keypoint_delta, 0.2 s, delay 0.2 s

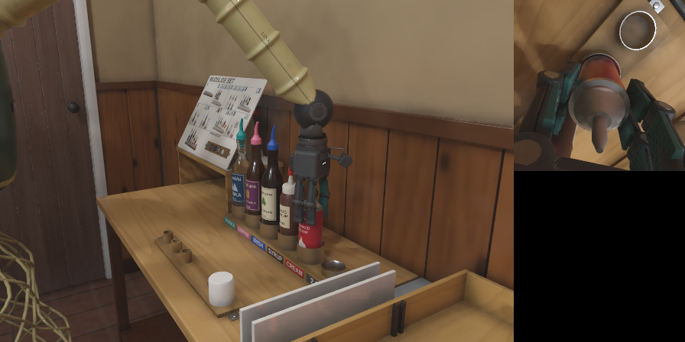R 119 340 890, 0 100 -1, -54 0 -84, 51. Camera 481, 0 26 96, 100 1 0

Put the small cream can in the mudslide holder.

R500499500507500511492500489
